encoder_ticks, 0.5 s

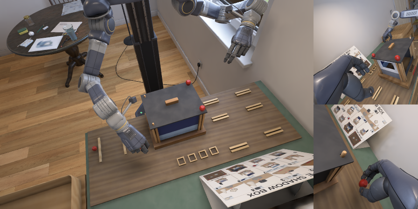R joints 35 56 -52 71 53 -72 -15, 628 -191 1009, 0 0 -100, 84 54 1, 16, tips 15 32 124, 24 64 125, 6 62 124, -9 41 57, -21 41 52. L joints 92 63 -63 106 108 -77 -26, 414 297 1156, 13 -39 -91, -76 55 -35, 38, tips 15 -20 124, 24 -73 125, 6 -74 126, -10 -40 66, -22 -39 60. Torso joints 667. Base. Camera 953 -127 1708, -59 7 -80, 27 95 -12
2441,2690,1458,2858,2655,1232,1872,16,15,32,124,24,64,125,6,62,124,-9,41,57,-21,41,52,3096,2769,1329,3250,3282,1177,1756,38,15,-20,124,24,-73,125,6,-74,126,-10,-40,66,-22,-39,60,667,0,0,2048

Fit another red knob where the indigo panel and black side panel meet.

2400,2780,1471,3013,2584,1074,2182,1,17,46,119,23,55,123,6,56,122,-10,42,57,-21,41,51,3097,2768,1328,3250,3281,1177,1756,38,15,-20,124,24,-74,125,6,-74,126,-10,-40,66,-21,-39,59,667,0,0,2048
